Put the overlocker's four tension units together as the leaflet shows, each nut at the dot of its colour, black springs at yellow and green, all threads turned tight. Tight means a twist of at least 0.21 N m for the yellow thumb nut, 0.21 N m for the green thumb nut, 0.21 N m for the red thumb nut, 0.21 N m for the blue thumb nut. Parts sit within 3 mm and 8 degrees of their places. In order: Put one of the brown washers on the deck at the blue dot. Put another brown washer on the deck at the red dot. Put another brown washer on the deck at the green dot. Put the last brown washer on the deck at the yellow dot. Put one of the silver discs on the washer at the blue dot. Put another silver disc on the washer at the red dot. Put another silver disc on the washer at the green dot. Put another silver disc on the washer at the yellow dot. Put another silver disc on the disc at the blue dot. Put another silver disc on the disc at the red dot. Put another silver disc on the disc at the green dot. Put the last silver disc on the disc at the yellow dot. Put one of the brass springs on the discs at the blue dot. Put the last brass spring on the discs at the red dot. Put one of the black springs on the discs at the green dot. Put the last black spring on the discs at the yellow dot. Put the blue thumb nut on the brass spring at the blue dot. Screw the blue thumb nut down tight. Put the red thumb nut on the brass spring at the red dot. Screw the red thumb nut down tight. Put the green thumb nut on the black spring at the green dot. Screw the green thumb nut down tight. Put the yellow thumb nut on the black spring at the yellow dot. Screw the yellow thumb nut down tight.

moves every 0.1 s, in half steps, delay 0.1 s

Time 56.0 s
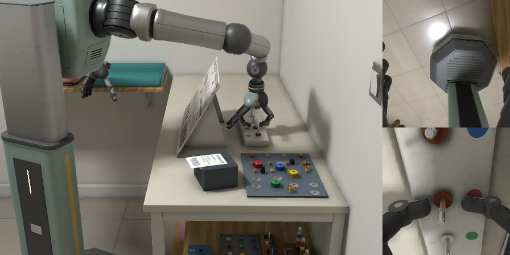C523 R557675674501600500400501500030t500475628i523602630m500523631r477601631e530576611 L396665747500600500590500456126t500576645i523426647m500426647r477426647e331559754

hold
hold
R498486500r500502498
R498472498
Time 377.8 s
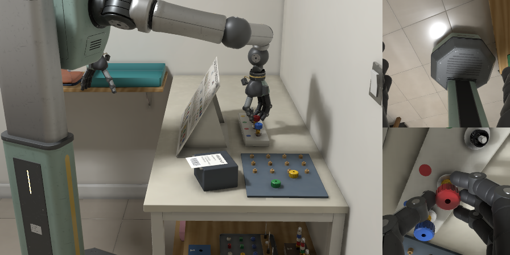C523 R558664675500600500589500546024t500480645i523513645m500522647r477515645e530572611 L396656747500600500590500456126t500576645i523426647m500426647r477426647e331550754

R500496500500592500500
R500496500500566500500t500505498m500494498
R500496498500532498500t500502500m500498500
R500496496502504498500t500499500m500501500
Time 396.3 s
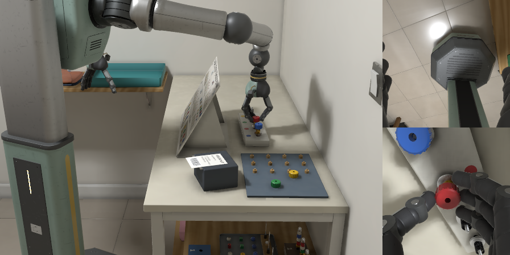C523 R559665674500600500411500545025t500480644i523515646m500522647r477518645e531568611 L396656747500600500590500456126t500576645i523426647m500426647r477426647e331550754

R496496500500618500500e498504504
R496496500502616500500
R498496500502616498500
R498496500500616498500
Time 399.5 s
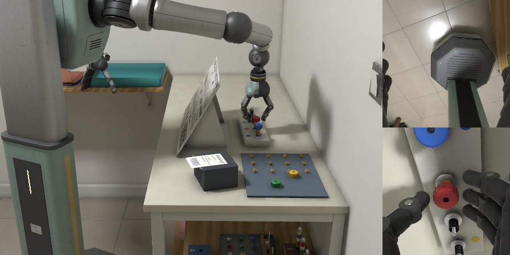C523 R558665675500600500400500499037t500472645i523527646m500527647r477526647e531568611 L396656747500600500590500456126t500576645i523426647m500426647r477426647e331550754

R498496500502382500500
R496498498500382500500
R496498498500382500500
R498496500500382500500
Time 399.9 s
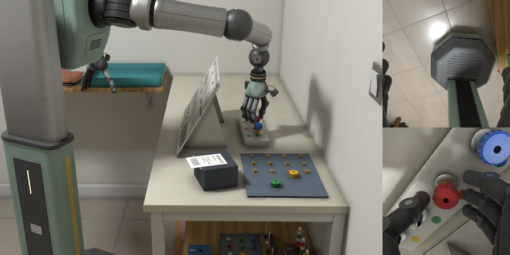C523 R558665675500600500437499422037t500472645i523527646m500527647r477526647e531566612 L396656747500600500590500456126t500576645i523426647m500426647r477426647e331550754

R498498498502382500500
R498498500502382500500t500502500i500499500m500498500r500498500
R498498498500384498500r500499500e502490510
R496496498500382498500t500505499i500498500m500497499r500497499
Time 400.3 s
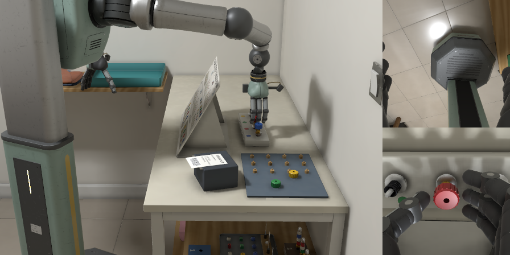C523 R559665675500600500519500402036t500472645i523526646m500526647r477525647e531565612 L396656747500600500590500456126t500576645i523426647m500426647r477426647e331550754

R496496500500382500500t500501500m500499500r500499500
R498498498500394500500t500503499m500498499r500498499
R498498500500430500500t500501500m500499500r500499500
R498498498500472500500t500504500i500496500m500496500r500496500
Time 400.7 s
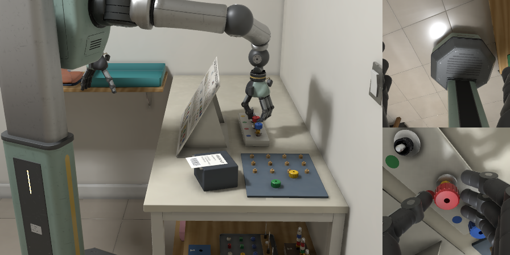C523 R559665675500600500580500441032t500475645i523525646m500524646r477524646e531563612 L396656747500600500590500456126t500576645i523426647m500426647r477426647e331550754

hold
R498498498500500500500t500504500i500496500m500496500r500496500
Rt500499500i500496500m500501500r500496500
Rt500501500i500501500m500499500r500501500
R498498500500508500500t500505499i500499500m500497500r500499500
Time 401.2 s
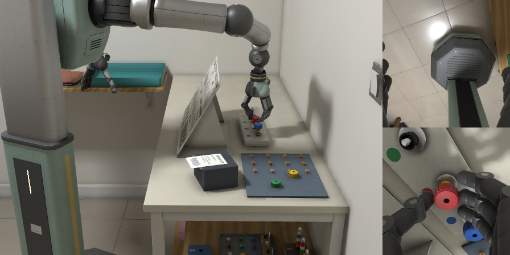C523 R559665675500600500587500451027t500477645i523520646m500522647r477519646e531563613 L396656747500600500590500456126t500576645i523426647m500426647r477426647e331550754

R496496500500544500500t500512496i500496499m500493498r500496499
R496496500500582500500t500519492i500492497m500489496r500491497
R496498500500602498500t500519492i500491497m500488496r500491497
R498496500500604498500t500519493i500493498m500485496r500493498
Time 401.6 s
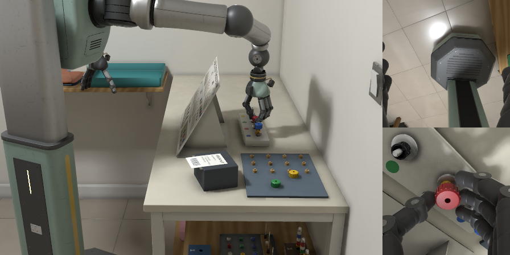C523 R558665675499600500568500426024t500480644i523517645m500522647r477516645e531564613 L396656747500600500590500456126t500576645i523426647m500426647r477426647e331550754

R500496500500606500500t500517493m500484495
R500496498500604500500t500516494i500497500m500482495
R500496498500606500500i500498500m500481495r500498500e500500508
R500496498500608500500i500498500
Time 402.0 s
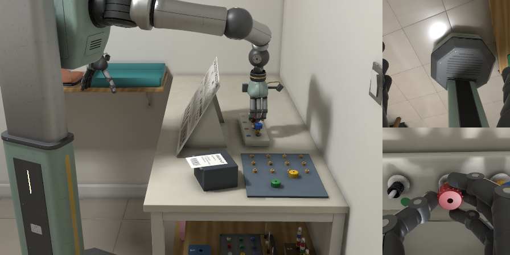C523 R559665676500600500497500400023t500483643i523510643m500524647r477509643e531565613 L396656747500600500590500456126t500576645i523426647m500426647r477426647e331550754

R500496498500606500500t500517493m500480494r500498499
R500496498500606500500
R500496496502604498500
R498496496502604498500
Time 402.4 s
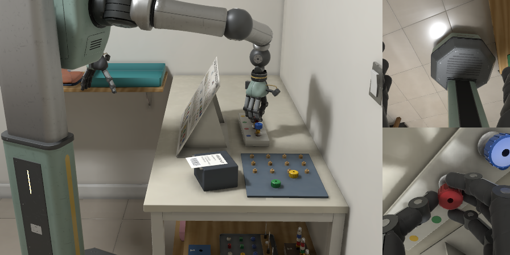C523 R559665675499600499426499433023t500483644i523509643m500524647r477507643e531566613 L396656747500600500590500456126t500576645i523426647m500426647r477426647e331550754

R498496496500606500500i500499499m500478493
R500496496500606500500
R500496496500606498500
R498496494500608498500
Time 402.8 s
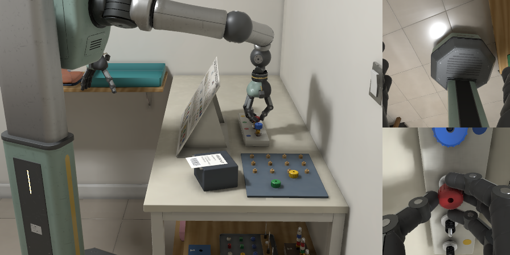C523 R560665675499600500400499504023t500484644i523508643m500525648r477507642e531568612 L396656747500600500590500456126t500576645i523426647m500426647r477426647e331550754

R496496492500606500500i500499500m500476492
R494496494500606500500
R494496496500598500500
R492496496500592498500e500500500
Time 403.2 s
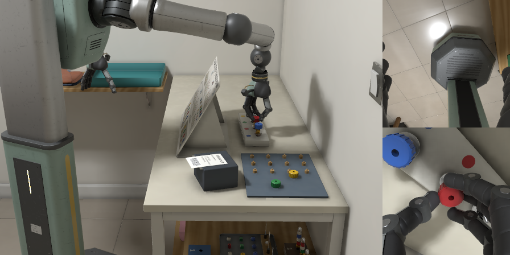C523 R560665674500600500426500567023t500484644i523507642m500525648r477507642e530569611 L396656747500600500590500456126t500576645i523426647m500426647r477426647e331550754

R494498498500584498500
R494498498500578500500
R490496498500574500500t500515494i500501501m500475492r500499501
R494496500500568500500
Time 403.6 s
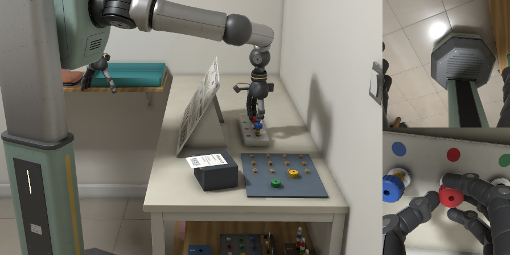C523 R559665673500600500489500599023t500484644i523505642m500525648r477507642e530569610 L396656747500600500590500456126t500576645i523426647m500426647r477426647e331550754

R494498500500564500500
R492498500500560500500
R492498502500558500500
R494498502500556498500m500475491r500499499
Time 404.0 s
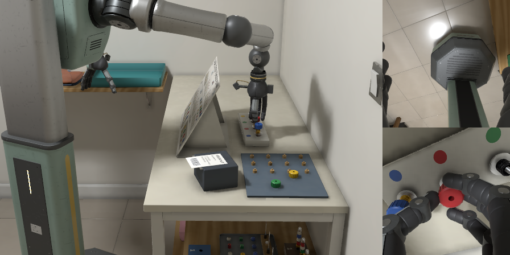C523 R558665673499600500535500594023t500484644i523506643m500525648r477506643e530570609 L396656747500600500590501456126t500576645i523426647m500426647r477426647e331550754

R496498500500552500500
R496498500500546500500
R496498502500544500500
R494498504500536500500t500516493i500499500m500474491
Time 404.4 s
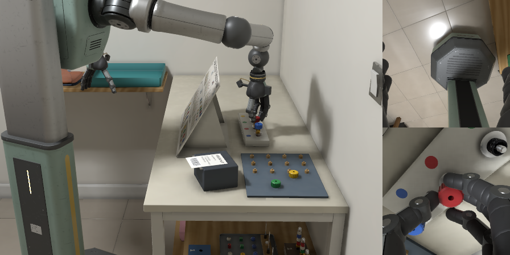C523 R558665673500600500568500574023t500484644i523506643m500525648r477505643e530571609 L396656747500600500590500456126t500576645i523426647m500426647r477426647e331550754

R494498504500522500500
hold
hold
R496496500500516500500
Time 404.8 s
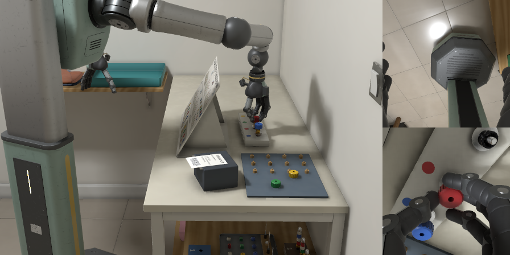C523 R557665674500600500579500561023t500484644i523505643m500525648r477505643e530572609 L396656747500600500590500456126t500576645i523426647m500426647r477426647e331550754

R496496502500534500500
R496498502500540500500
R498498500500542500500
R498496500500542500500
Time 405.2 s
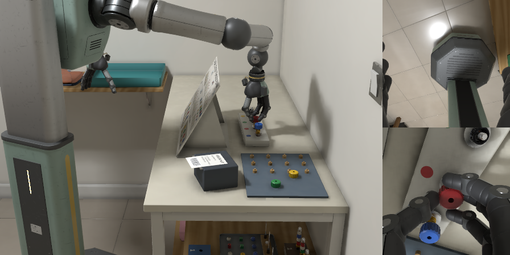C523 R557665674500600500589500545023t500484644i523505643m500525648r477505643e530572610 L396656747500600500590500456126t500576645i523426647m500426647r477426647e331550754

R498498502500542498500e500498506
R498498498500542498500t500516494i500501500m500474490r500498500
R498496498500538500500
R498498500500526500500
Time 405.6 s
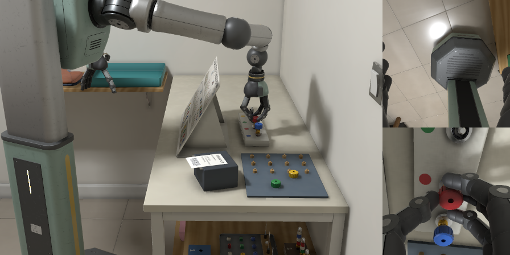C523 R557665675500600500599500517023t500484644i523505643m500525648r477506643e530572610 L396656747500600500590500456126t500576645i523426647m500426647r477426647e331550754

hold
hold
Rt500512495m500480494r500501500
R500498500500500500500t500504499m500493499r500501500
R502498500t500499500m500501500
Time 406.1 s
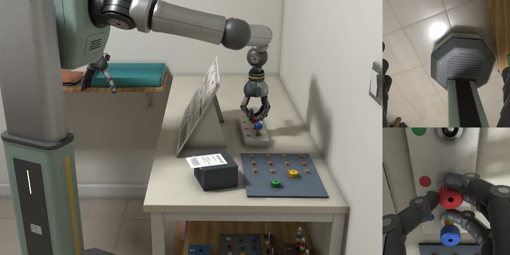C523 R557665675500600500600500506023t500484645i523506643m500525648r477504643e530572610 L396656747500600500590500456126t500576645i523426647m500426647r477426647e331550754

R504498500500500500500i500501500
R504498500t500500499i500502500r500501500
R504498500500500500500t500500499m500501500r500502500
Rt500499499i500504500m500504500r500504500
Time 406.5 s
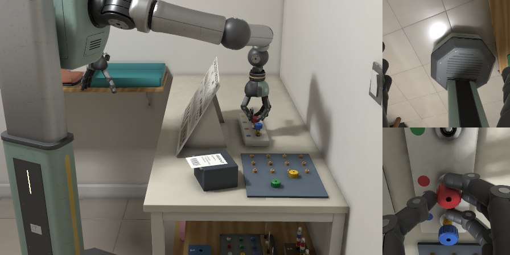C523 R558665675500600500600500507027t500480645i523507643m500525648r477505643e530572610 L396656747500600500590500456126t500576645i523426647m500426647r477426647e331550754

Rt500496499i500511502m500506499r500511502
Rt500492499i500516503m500508499r500518503
R498498500t500491499i500515503m500505499r500517503
Rt500493500i500511502m500501499r500512502
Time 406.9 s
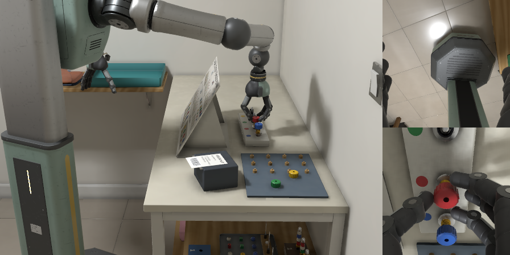C523 R558665675500600500600500507037t500476645i523516644m500530647r477514644e530572611 L396656747500600500590500456126t500576645i523426647m500426647r477426647e331550754

R496496498t500497500m500498499r500507501
R496490498t500500501m500497500
R498484498m500497500
R498476498i500501500m500497500
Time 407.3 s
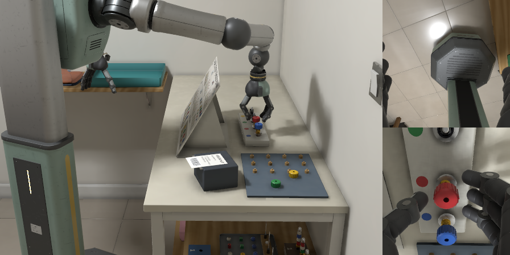C523 R558664675500600500600500507043t500470644i523526646m500531646r477526646e530572610 L396656747500600500590500456126t500576645i523426647m500426647r477426647e331550754

R498470494500496500500t500501500m500497500
R507470476500480500500m500498500e503474484
R518474453500458500500e503468470
R525484433500438500500
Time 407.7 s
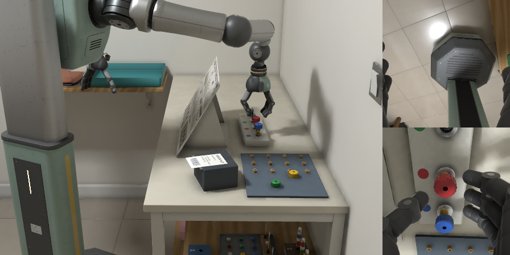C523 R559659673500600500599500513040t500470645i523527646m500528646r477527646e530569608 L396656747500600500590500456126t500576645i523426647m500426647r477426647e331550754

R529494425500424500500
R529500423500416500500
R527504429500414500500
R525504435500414500500
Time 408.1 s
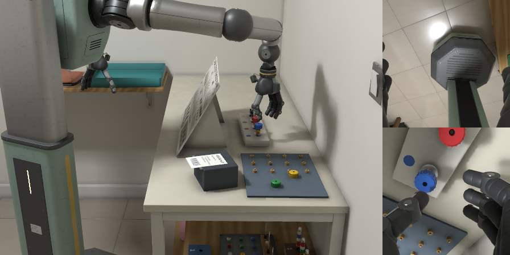C523 R566657658500600500578500562039t500471645i523527646m500528646r477527646e530563598 L396656747500600500590500456126t500576645i523426647m500426647r477426647e331550754

R524500441500414500500
R522500443500412500500
R522502441500412498500
R522502443500414498500
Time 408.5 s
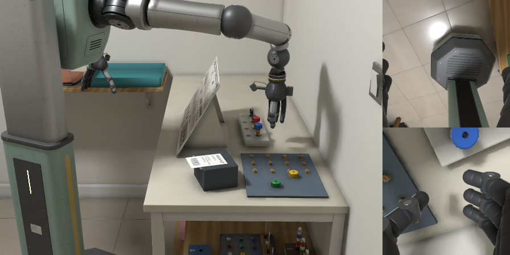C523 R572658645499600500525500597039t500471645i523527646m500528646r477527646e528560591 L396656747500600500590500456126t500576645i523426647m500426647r477426647e331550754

R520502447500416500500
R518502449500414500500
R516500445500412500500
R510500446500414500500
